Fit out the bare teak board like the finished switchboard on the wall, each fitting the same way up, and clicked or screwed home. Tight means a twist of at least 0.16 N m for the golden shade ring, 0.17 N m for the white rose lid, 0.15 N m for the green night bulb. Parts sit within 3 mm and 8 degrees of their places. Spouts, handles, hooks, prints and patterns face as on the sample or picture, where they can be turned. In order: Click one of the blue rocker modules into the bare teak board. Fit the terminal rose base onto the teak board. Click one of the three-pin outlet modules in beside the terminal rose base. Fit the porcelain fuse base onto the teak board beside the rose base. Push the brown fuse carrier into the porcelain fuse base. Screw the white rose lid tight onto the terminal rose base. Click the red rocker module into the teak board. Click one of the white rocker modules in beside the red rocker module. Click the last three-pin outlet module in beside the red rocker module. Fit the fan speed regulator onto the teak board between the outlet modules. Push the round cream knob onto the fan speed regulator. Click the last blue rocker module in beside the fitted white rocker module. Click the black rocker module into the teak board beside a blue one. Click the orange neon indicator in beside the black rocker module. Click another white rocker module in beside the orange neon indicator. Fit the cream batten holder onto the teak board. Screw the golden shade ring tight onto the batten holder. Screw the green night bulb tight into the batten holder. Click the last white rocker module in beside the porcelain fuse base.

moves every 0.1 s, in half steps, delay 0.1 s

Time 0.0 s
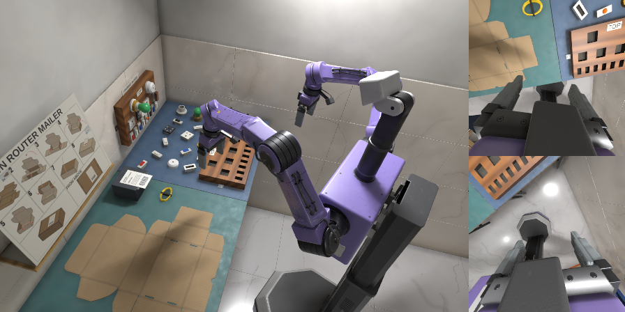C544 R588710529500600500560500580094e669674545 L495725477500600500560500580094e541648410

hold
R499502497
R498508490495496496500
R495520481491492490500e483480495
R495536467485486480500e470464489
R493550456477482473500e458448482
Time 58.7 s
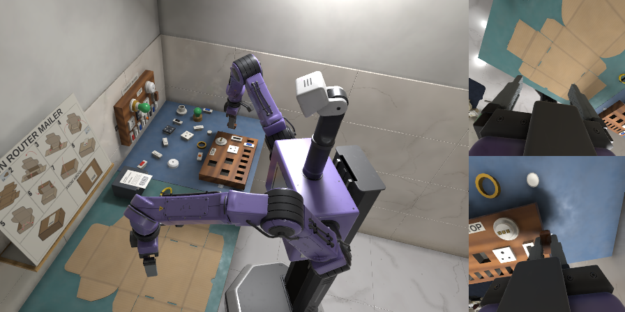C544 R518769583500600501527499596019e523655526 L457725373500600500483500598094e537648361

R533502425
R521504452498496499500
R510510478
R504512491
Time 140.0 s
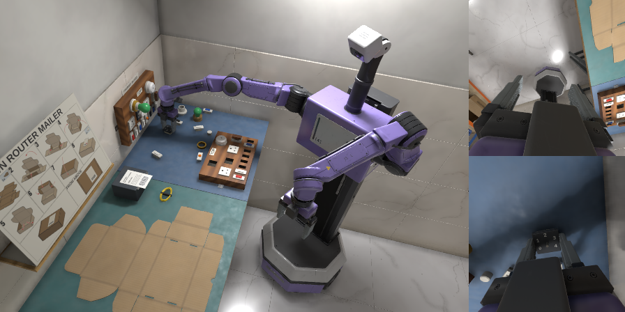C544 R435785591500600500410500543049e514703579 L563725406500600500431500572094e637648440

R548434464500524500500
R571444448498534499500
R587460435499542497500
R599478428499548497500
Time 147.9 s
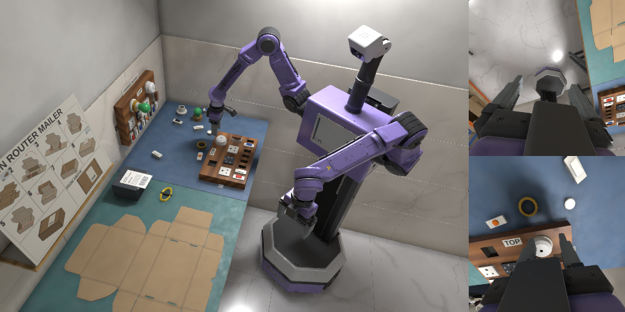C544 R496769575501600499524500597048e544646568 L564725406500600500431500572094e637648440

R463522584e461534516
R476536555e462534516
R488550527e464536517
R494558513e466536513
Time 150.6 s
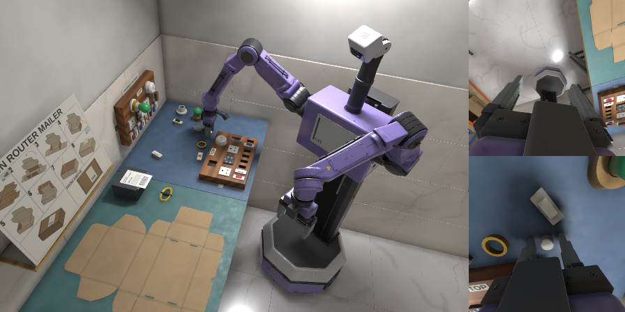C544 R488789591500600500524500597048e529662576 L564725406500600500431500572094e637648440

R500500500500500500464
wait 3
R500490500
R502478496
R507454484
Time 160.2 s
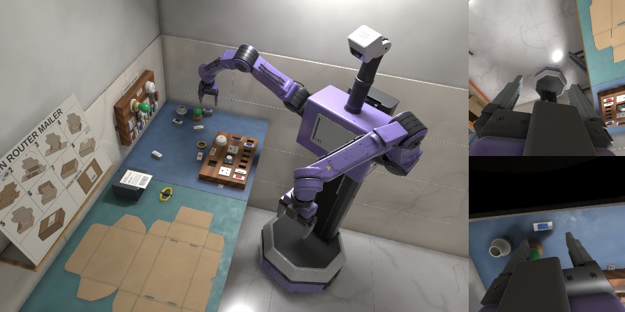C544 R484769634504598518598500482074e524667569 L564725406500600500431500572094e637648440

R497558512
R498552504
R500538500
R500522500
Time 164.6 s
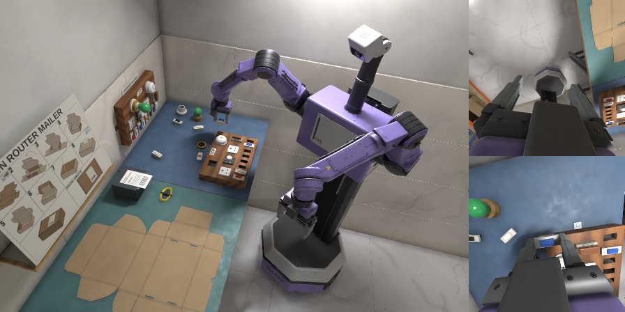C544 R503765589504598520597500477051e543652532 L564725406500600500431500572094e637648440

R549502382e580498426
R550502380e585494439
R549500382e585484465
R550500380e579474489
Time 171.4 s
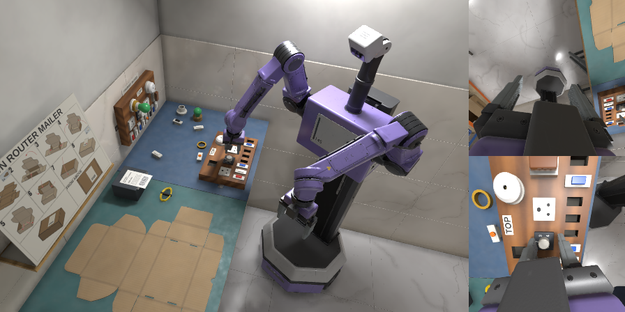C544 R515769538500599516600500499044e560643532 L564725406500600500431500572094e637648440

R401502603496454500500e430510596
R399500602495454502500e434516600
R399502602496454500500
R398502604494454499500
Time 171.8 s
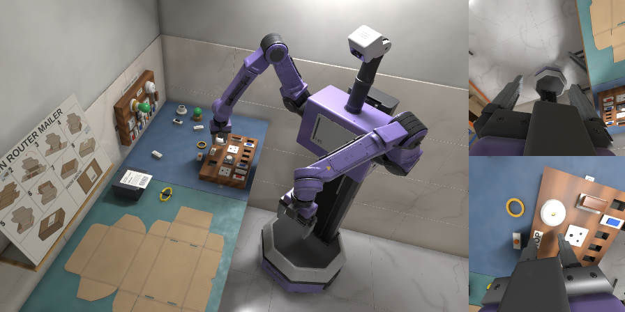C544 R499769554497599512597500524044e548644548 L564725406500600500431500572094e637648440

R398502604494454499500
R398502604495454498500
R400500605496454498500
R401502603496454498500e459554578
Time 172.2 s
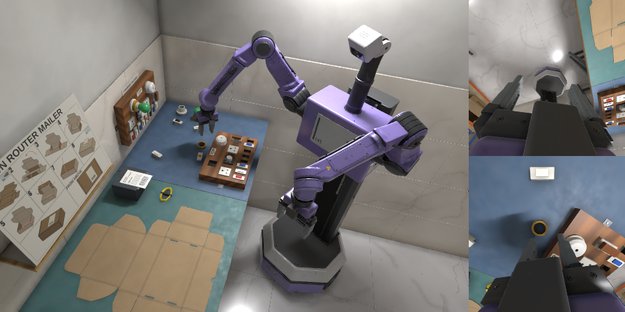C544 R483769570496600507588500548044e540649566 L564725406500600500431500572094e637648440

R401500603496454498500e459558563
R401500603495454498500e454564550
R399500602495454496500e454574554
R400500600495454496500e456588561
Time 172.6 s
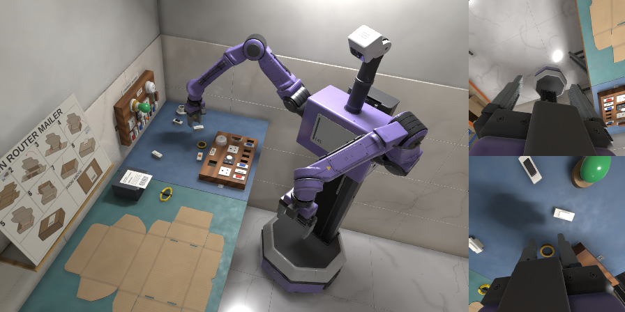C544 R467769586497600503573500568044e533658578 L564725406500600500431500572094e637648440

R400502598497454497500
R406504594497458497500
R417508586499462497500
R440522568498472499500
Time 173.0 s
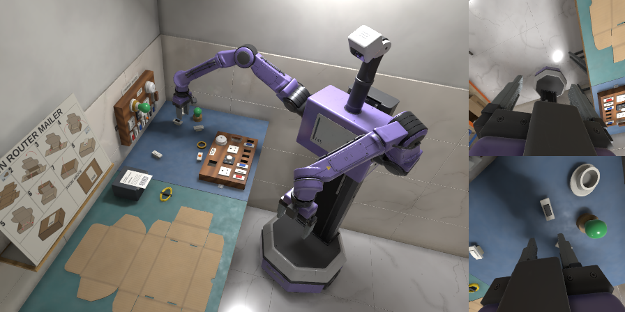C544 R451769602500600500553500585044e526673587 L564725406500600500431500572094e637648440

R461538544500482500500
R481552524
R492558509
R497550503
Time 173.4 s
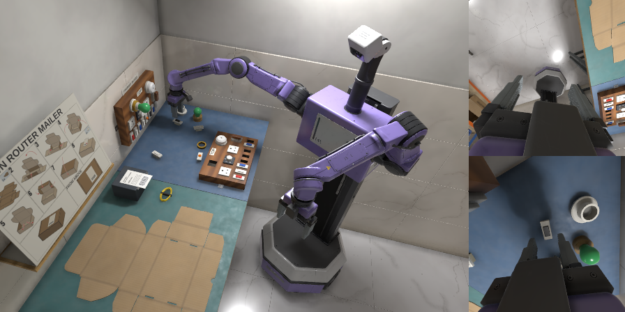C544 R445775609501600500544500590044e521688590 L564725406500600500431500572094e637648440

R500536500
R498520499
R500510500
hold
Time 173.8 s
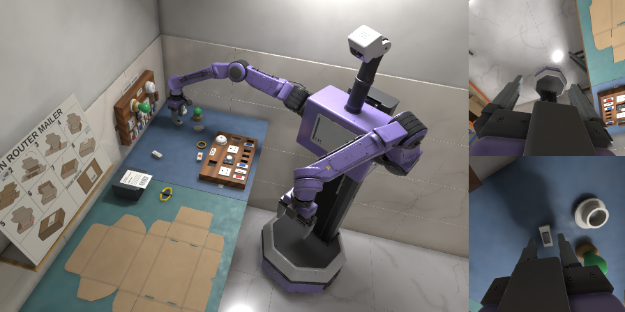C544 R445781609500600500544500590044e520693590 L564725406500600500431500572094e637648440

hold
hold
R500504500
R498510499
R498518499
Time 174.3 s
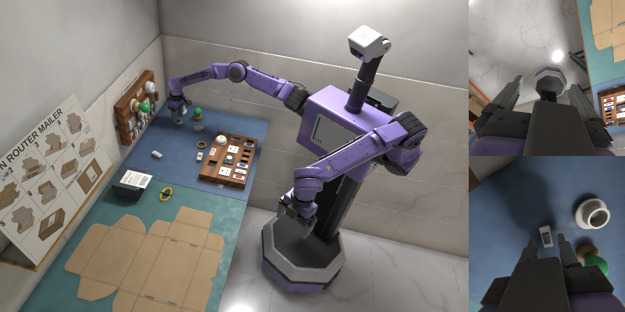C544 R445782609500600500544500590044e520693590 L564725406500600500431500572094e637648440

R498526499
R500526500
R499520502
R500512500
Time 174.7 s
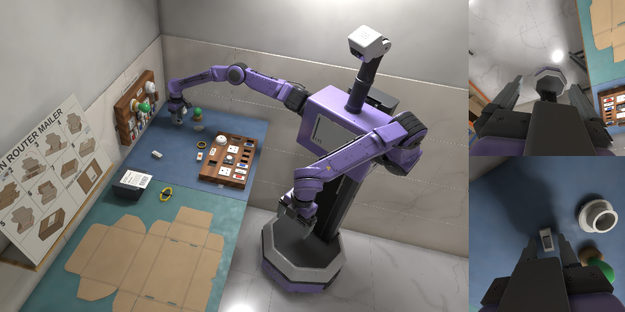C544 R444786609500600500544500590044e519696589 L564725406500600500431500572094e637648440

hold
hold
hold
R500500500500500500460
R500500500500500500460
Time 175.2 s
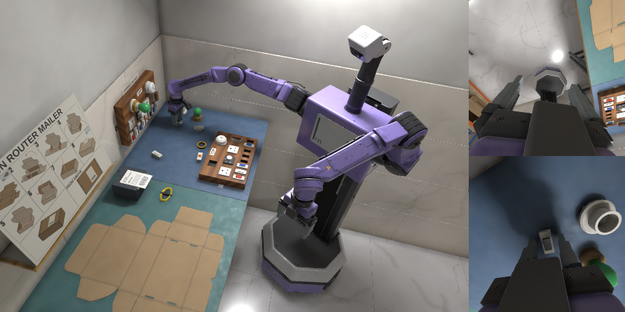C544 R444787609500600500544500590044e519697589 L564725406500600500431500572094e637648440

R500500500500500500461
hold
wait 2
R500488500
R503476497
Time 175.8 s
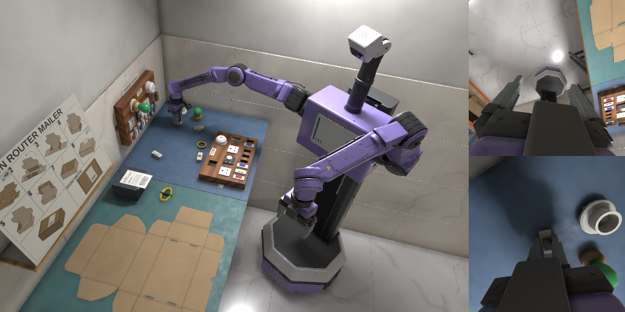C544 R444787609500600500544500590021e519698589 L564725406500600500431500572094e637648440

R513452484
R527434468500498500500
R547416448
R566412435
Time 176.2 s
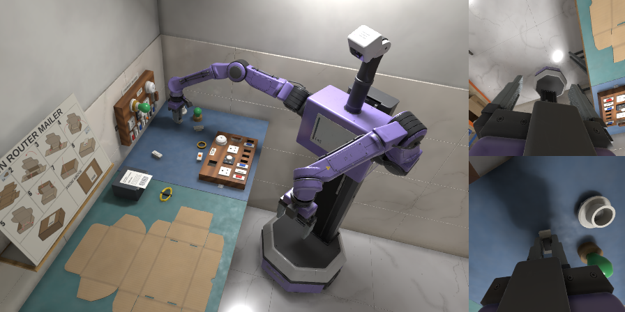C544 R446781607500600500544500590021e520691590 L563725406500600500431500572094e637648440

R581422424e549364467
R587440420e546376444
R589464417499502497500e543396436
R588482414e539416436
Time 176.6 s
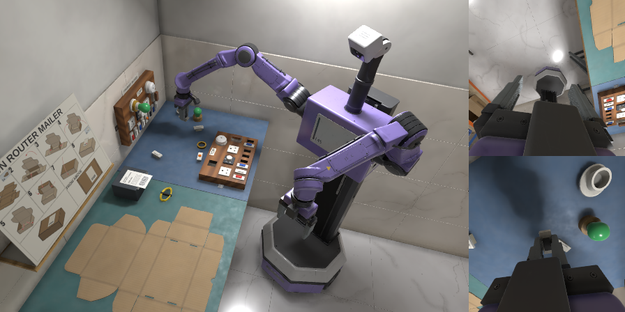C544 R456769596499600500543500590021e528669586 L564725406500600500431500572094e637648440

R589494412e537428431
R588498409e537438431
R588500409
R588500409
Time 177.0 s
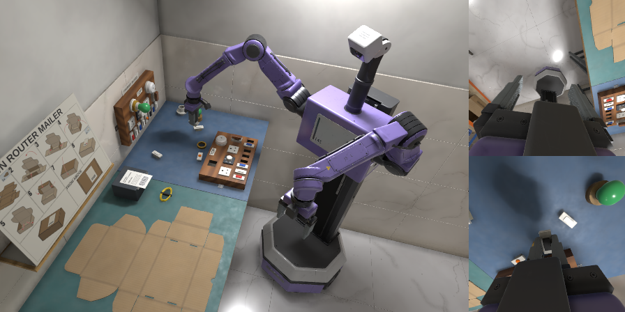C544 R469766584499600500544500590021e534656575 L564725406500600500431500572094e637648440

R588500409
R588500409
R588500409
R587500411
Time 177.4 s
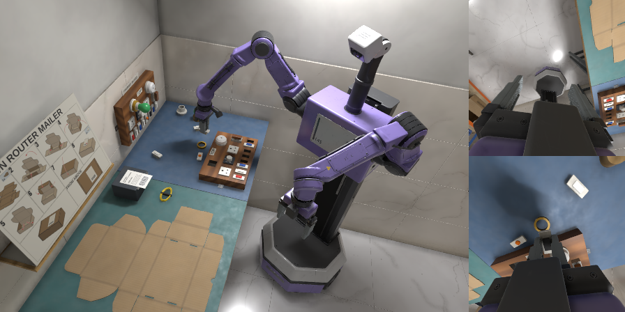C544 R484766568499600500544500590021e540649566 L564725406500600500431500572094e637648440

R587500411
R587500411
R587500411
R587500411
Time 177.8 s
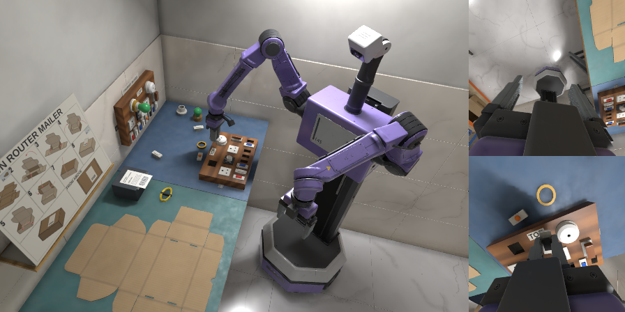C544 R498766553500600500544500590021e547643557 L564725406500600500431500572094e637648440

R585500410
R585500410
R585504410
R586508413
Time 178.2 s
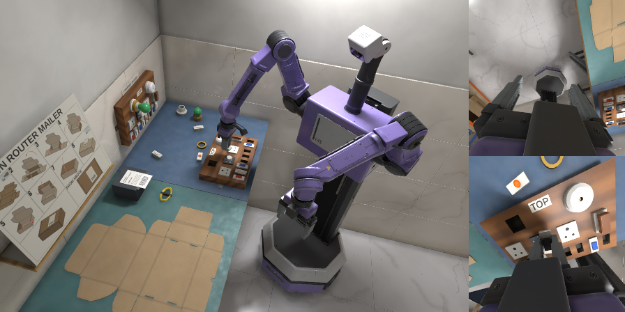C544 R512766539500600500544500590021e555640549 L564725406500600500431500572094e637648440

R582514416
R576518422
R560516437
R543514456
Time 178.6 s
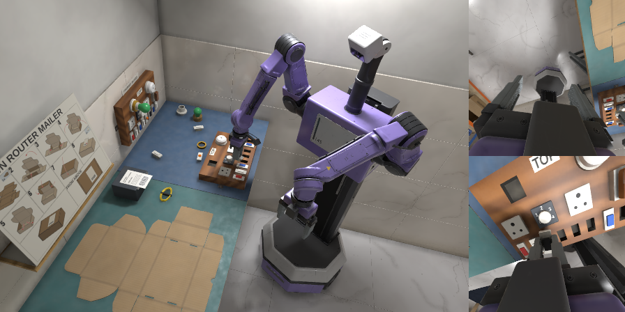C544 R525768525500600500544500590021e562639540 L564725406500600500431500572094e637648440

R525508474
hold
hold
hold
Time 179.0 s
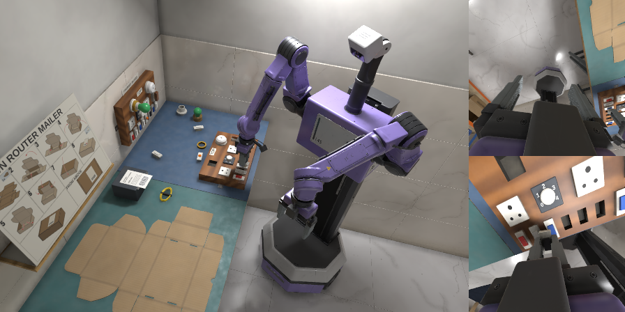C544 R530770520500600500544500590021e564640537 L564725406500600500431500572094e637648440

hold
B499500496
B497500482
B494500463
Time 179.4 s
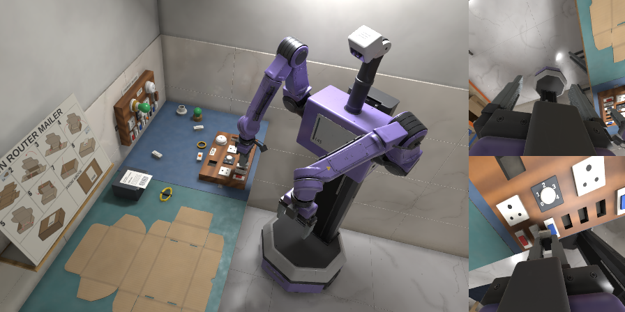C544 R531770520500600500544500590021e564640537 L564725406500600500431500572094e637648440

L498498505 B491500448
R499500506 B490500441
B490500441
B491500448
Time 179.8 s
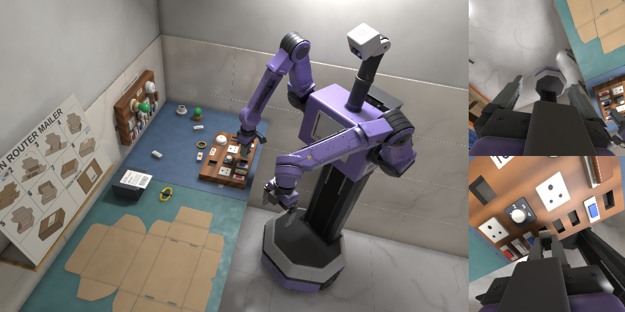C544 R533770537500600500556500583021e569640550 L550725420500600500442500581094e627648444

R501498498 B494500462
B498500480
hold
R498500495 L501502494
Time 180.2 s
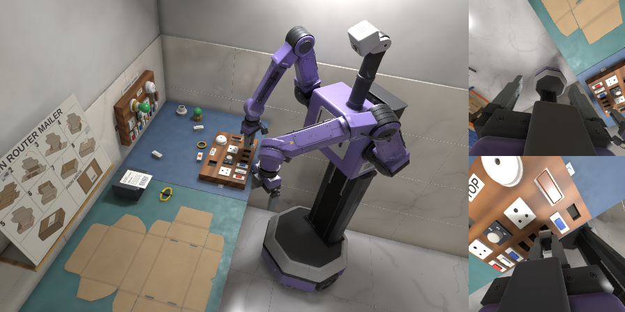C544 R537770551500600499565501576021e574640560 L541725433500600500451500587094e620648447

hold
hold
L501498503
hold
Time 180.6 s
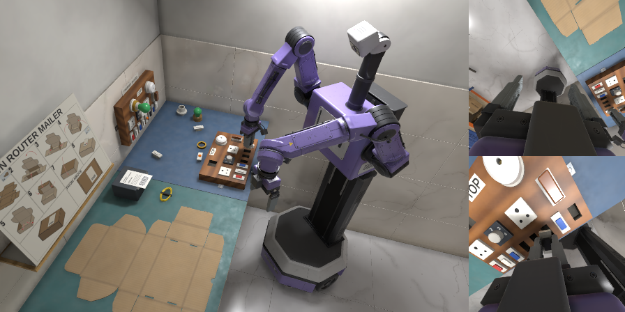C544 R537770551500600500565500576021e574640559 L540725433500600500452500588094e620648447

hold
hold
hold
hold
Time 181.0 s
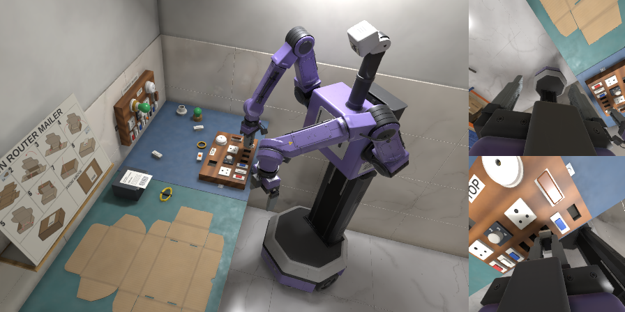C544 R537770551500600500566500576021e574640560 L540725433500600500452500588094e620648447

R500500500500494500500
R500500500500488500500
R500500500500476500500
R499500502500464500500
R501500503500456500500
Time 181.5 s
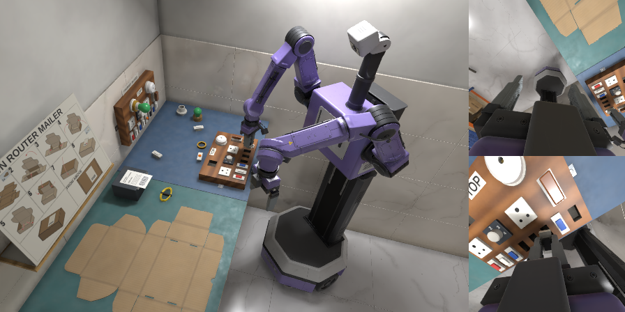C544 R537770551500600500561500579021e574640560 L540725433500600500452500588094e620648447

R501500503500452500500
R502500501500452500500
R500500500500456500500
R500502500500466500500
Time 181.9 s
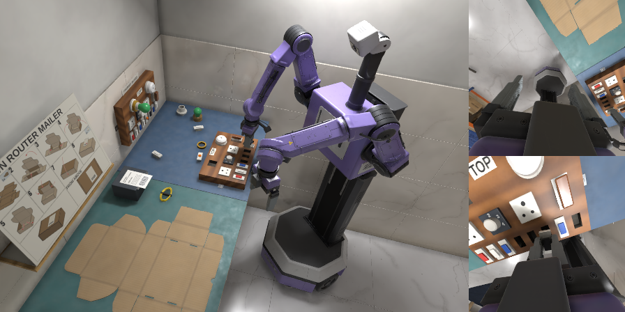C544 R537770551500600500540500592021e572640563 L540725433500600500452500588094e620648447

R500508500500478500500
R500518500
R500528500
R500528500500498500500
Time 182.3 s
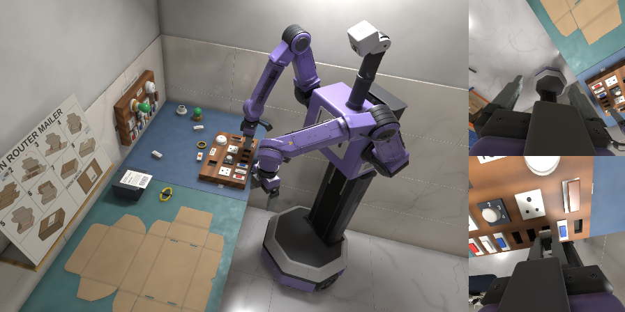C544 R537771551500600500525500597021e571640564 L540725433500600500452500588094e620648447

R500522500
R500512500
R500506500
hold
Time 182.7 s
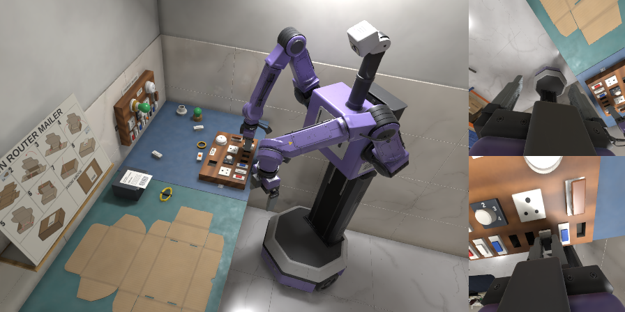C544 R537775551500600500524500597021e567642563 L540725433500600500452500588094e620648447

hold
hold
R500502500
hold
R500506500500498500500
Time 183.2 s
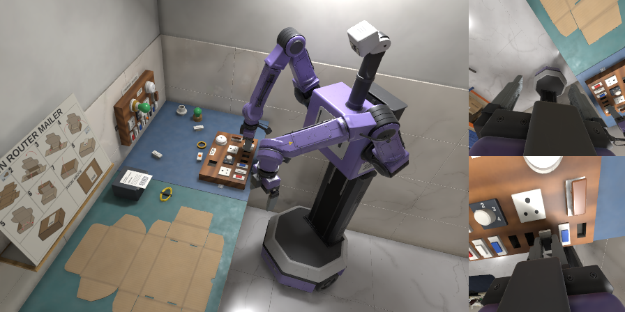C544 R537775551500600500524500597021e566643563 L540725433500600500452500588094e620648447

R500508500
R500510500
R500510500
hold
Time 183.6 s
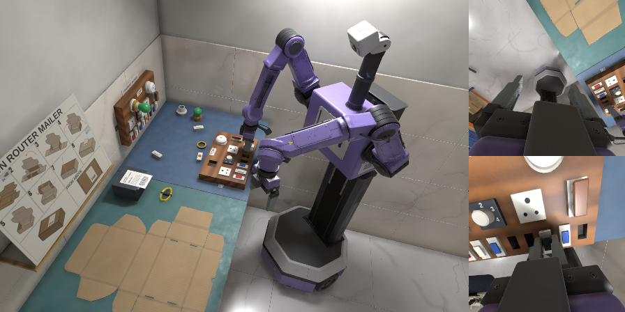C544 R537777551500600500523500597021e565643562 L540725433500600500452500588094e620648447

R502504501
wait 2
R500508500
R500516500
R500524500
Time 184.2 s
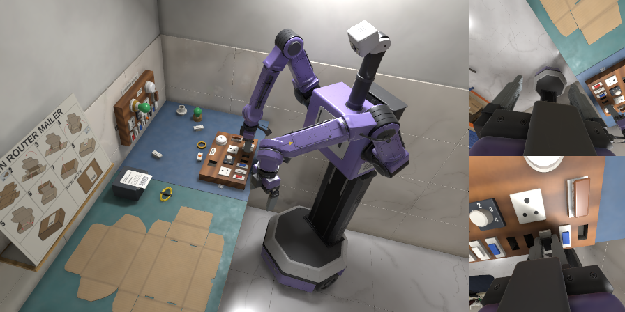C544 R537778552500600500523500597021e564644562 L540725433500600500452500588094e620648447

R500528500
R500528500
R500530500
R500526500
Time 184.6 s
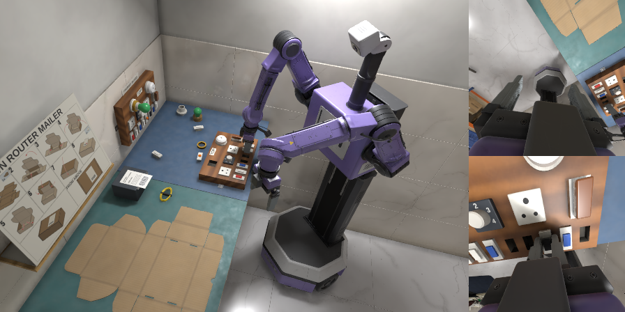C544 R537780551500600500523500597021e562645561 L540725433500600500452500588094e620648447

hold
R500514500
R502506501
R502504501
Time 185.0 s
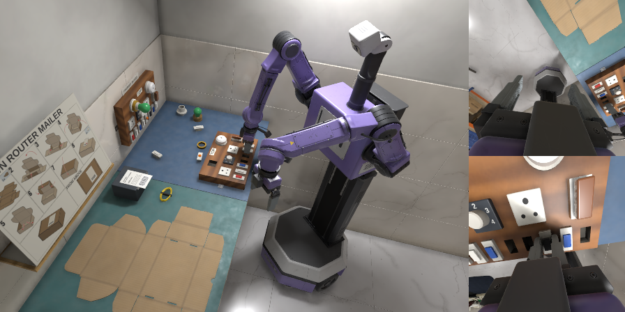C544 R537780551500600500523500597021e561646561 L541725433500600500452500588094e620648447

hold
hold
hold
hold
hold
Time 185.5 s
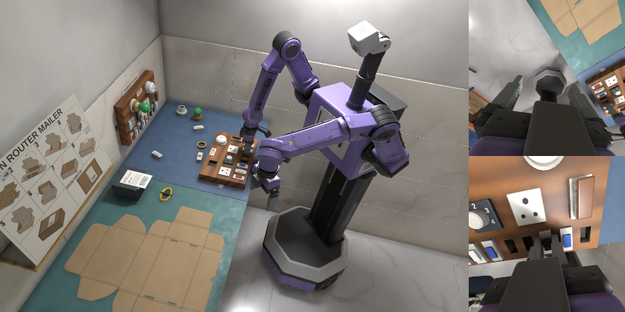C544 R537780551500600500523500597021e562646561 L540725433500600500452500588094e620648447

R500500500
hold
R500498500
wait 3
R500498500500500500510
R500498500500500500508
hold
